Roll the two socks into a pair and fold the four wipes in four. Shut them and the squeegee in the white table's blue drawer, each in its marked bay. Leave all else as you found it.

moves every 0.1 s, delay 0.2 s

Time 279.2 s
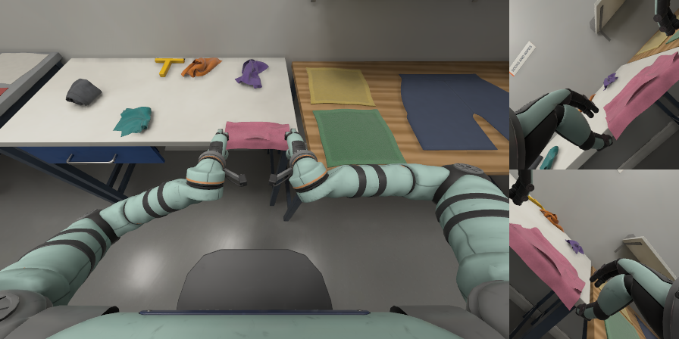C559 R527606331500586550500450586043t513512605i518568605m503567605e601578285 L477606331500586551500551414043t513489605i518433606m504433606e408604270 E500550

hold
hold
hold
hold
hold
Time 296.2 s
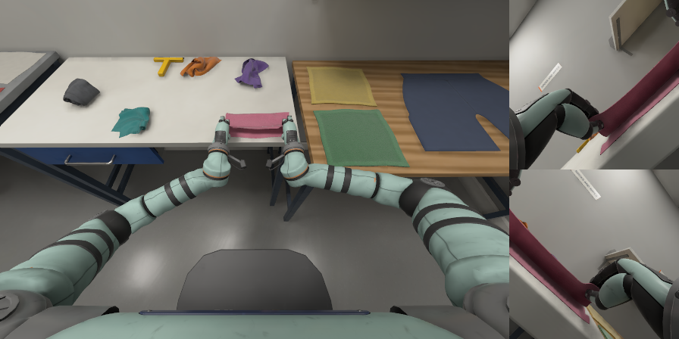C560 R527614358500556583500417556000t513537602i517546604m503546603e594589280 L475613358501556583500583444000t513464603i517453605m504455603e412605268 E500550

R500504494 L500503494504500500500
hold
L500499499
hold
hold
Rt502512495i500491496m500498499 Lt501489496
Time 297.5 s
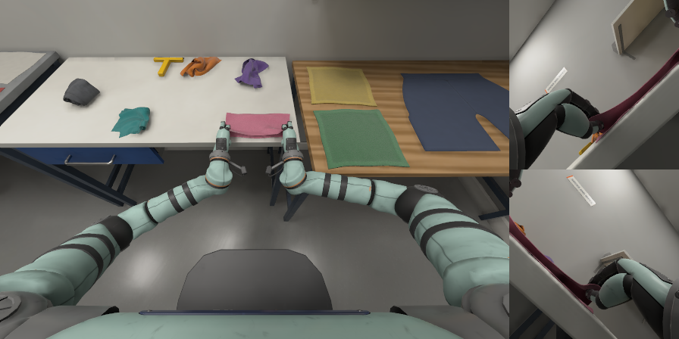C560 R527616356500550587500413550000t512537602i518546604m503547604e593593277 L476616356501550586500586450000t513465603i517453605m504453604e413608265 E500550

R500497500t500494501i500504501m500503501 Lt500504500i500497500m500497500
R500497500t500496500i500504500m500504500 L500497500t500505500i500495500m500495500
Rt500498500
Ri500501500
hold
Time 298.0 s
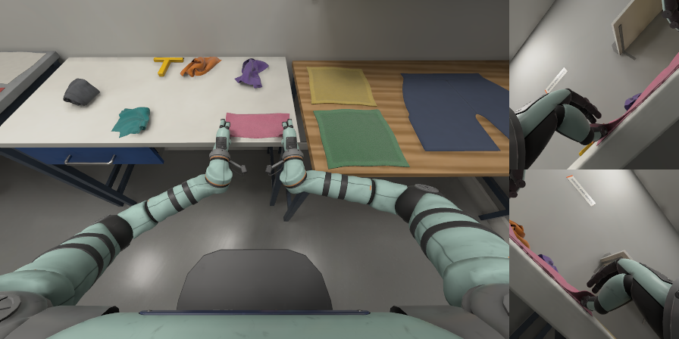C560 R527615356500550587500413550018t513524604i518555605m503554605e593593278 L476615357501550586500586450017t513475604i517446605m503446605e413607265 E500550

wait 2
Lt500501501
hold
Rt500498500 Lt500502501
hold
R500498498t500497500i500501500m500501500 L500499498t500503500i500499500m500499500
R500498493 L500499493t500504500
R500499488t500495501i500503500m500503500 L500499488t500505500i500498500m500498500
R500499482t500494501e503503495 L499499482t500507500i500498500m500497500
R500499478t499493501i500503500m500503500e505503493 L499499478t500508500i500498500
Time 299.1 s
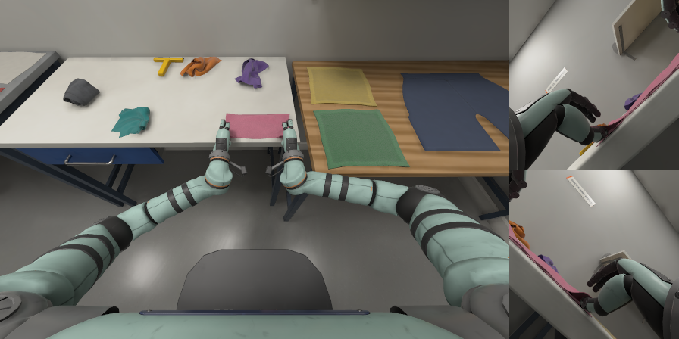C560 R527615354500550587500413550021t513523604i518556605m503556605e593593277 L476615355501550586500586450020t513476604i518443605m503443605e413608265 E500550

R501498477499500500500t499491500i500503500m500503500e506504492 L499497477499500500500t500511500i500496500m500496500
R502496479498500500500i500502500m500502500 L498496479498500500500i500497500m500498500
R502495484498500500500t500490500i500503500m500503500 L498495484498500501500t500510500i500496500m500497500
R502495489498500500500t501498500 L498494489t500501500i500498500
R501496493t501502500 L499496493499500500500t500497500
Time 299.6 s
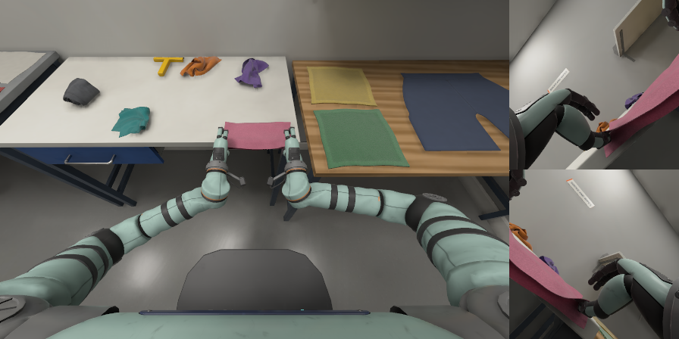C560 R528614344500552586500414552033t512515604i518561605m503561605e597594273 L475614344501552585500585448035t513486604i518439605m503439605e409610258 E500550

hold
hold
hold
hold
hold
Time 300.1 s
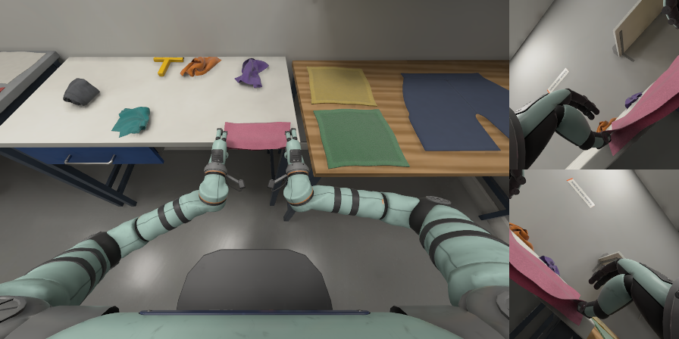C560 R528613341500553585500415553035t513515604i518563605m503563605e598595271 L475613342501553585499585447035t513485604i518438605m503437605e408610256 E500550

R507499499t500499500i500502500m500502500 L492499498t500501500i500498500m500498500e493495501
R514499498t500498500i500503500m500503500 L485500498t500503500i500496500m500497500
R517499497t500496500i500504500m500504500 L482500497t500504500i500496500m500496500
R519499497t500498500i500502500m500502500 L481499497t500503500
R514499496t500496500i500503500m500503500 L487497498497504501500t500504500i500496500m500496500
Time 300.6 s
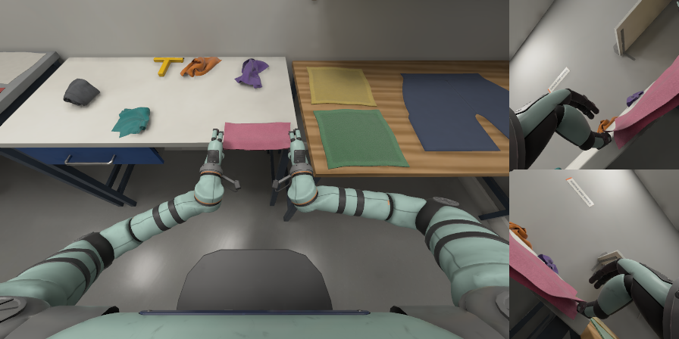C560 R532613341500553585500415553038t513514604i518565605m503565605e601594270 L471613342501553585499585447038t513486604i518435605m503435605e405609256 E500550

R507498494501500500500t500498500e505497498 L495493500493509502500i500498500m500498500
R503498492t500497500i500503500m500503500e503498499 L499488501490511502500t500505500i500496500m500496500
R502497491501501500500 L500484501489512502500t500502500i500498500m500498500
R502496490t500497500i500503500m500503500 L501480501490513503500t500505500i500495500m500495500e477466519
R501496489501500500500 L502478501490513503500t500502500i500498500m500498500e478462522
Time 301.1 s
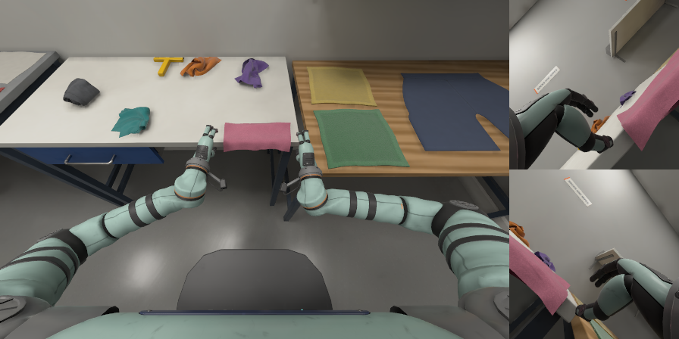C560 R537613338500552585500415552046t513510604i518569605m503569605e606591267 L467610341510563577490578438049t513491604i518430605m503430605e395602256 E500550

R501496490t500497500i500503500m501503500 L503478501489513502500t500505500i500495500m500495500e482460521
R501497491501500500500 L503481502489513502500t500502500i500498500m500498500
R501497491502500500500t500497500i500502500m500502500 L503485502489513503500t500506500i500495500m500494500
R500498492 L504489502489513503500t500502500i500499500m500498500
R500498494 L505493502492513505500t500505500i500496500m500496500
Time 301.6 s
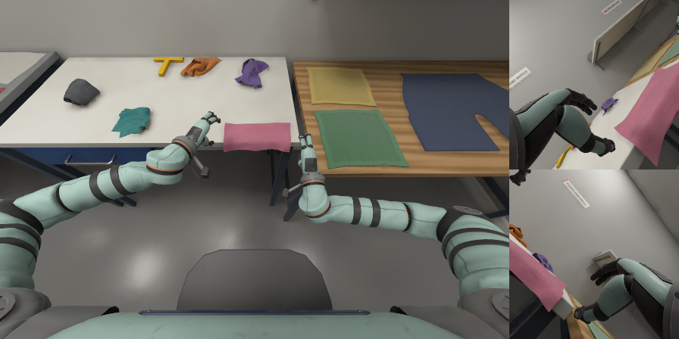C560 R538612333501551586501414551053t513507604i518572606m504572605e608592264 L468601342523577559469563429058t513496604i518425605m503425605e384581267 E500550

R500498494i500501500m500501500 L506497503494514507500t500502500i500498500m500498500
R500498494 L507498503495515507500t500504500i500496500m500496500
R500498495 L508498504495514507500t500502500m500498500
R500498495 L510498505495514508500t500503500i500497500m500497500
R500498495t500499500i500501500m500501500 L511499505495515508500i500498500
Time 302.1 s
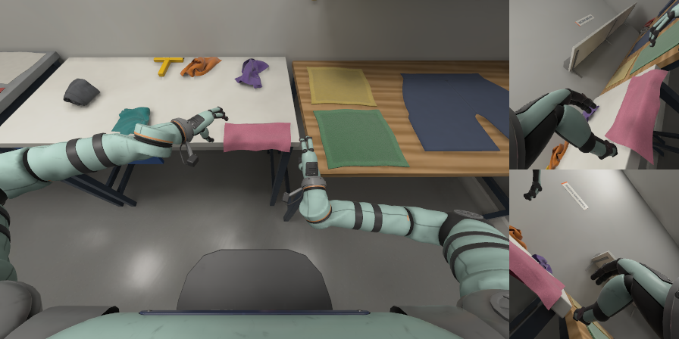C560 R538611330501550587501413550056t512505604i518573606m503574605e608593262 L472599343527587541444549433069t512501604i518420605m503420605e382563275 E500550

R500499495 L513499505495515507500t500502500i500498500m500497500
R501499495 L514500506495515507500t500502500i500498500
R501498496 L517502505495515507500i500498500m500498500
R500498496 L520503505495515507500t500502500i500498500m500498500
R500498496 L518503507496514507500i500498500m500498500e577422529
